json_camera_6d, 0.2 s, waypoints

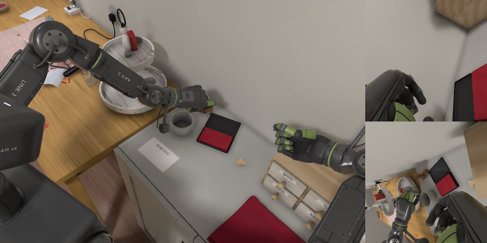R 225 10 691, -91 -40 15, 13 7 99, 10, tips 18 29 106, 18 65 108, 6 43 75, -10 40 66, -21 39 59. L 69 -46 970, 33 20 92, -93 21 29, 10, tips 17 -29 106, 17 -65 107, 7 -43 74, -10 -40 66, -21 -39 60. Camera 1667, 0 -65 -76
{"right": {"position": [0.225, 0.010, 0.691], "rotation": [0.403, -0.915, 0.009, 0.133, 0.069, 0.989], "gripper": 0.010, "thumb": [0.018, 0.029, 0.106], "index": [0.018, 0.065, 0.108], "middle": [0.006, 0.043, 0.075], "ring": [-0.010, 0.040, 0.066], "little": [-0.021, 0.039, 0.059]}, "left": {"position": [0.069, -0.046, 0.970], "rotation": [0.134, 0.957, -0.255, -0.935, 0.208, 0.288], "gripper": 0.010, "thumb": [0.017, -0.029, 0.106], "index": [0.017, -0.065, 0.107], "middle": [0.007, -0.043, 0.074], "ring": [-0.010, -0.040, 0.066], "little": [-0.021, -0.039, 0.060]}}

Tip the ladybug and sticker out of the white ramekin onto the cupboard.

{"right": {"position": [0.225, 0.010, 0.691], "rotation": [0.403, -0.915, 0.009, 0.134, 0.068, 0.989], "gripper": 0.010, "thumb": [0.018, 0.029, 0.106], "index": [0.018, 0.065, 0.107], "middle": [0.006, 0.043, 0.075], "ring": [-0.010, 0.040, 0.066], "little": [-0.021, 0.039, 0.059]}, "left": {"position": [0.058, -0.043, 0.974], "rotation": [0.122, 0.987, -0.107, -0.950, 0.148, 0.274], "gripper": 0.011, "thumb": [0.017, -0.029, 0.106], "index": [0.017, -0.065, 0.107], "middle": [0.007, -0.043, 0.074], "ring": [-0.010, -0.040, 0.066], "little": [-0.021, -0.039, 0.060]}}
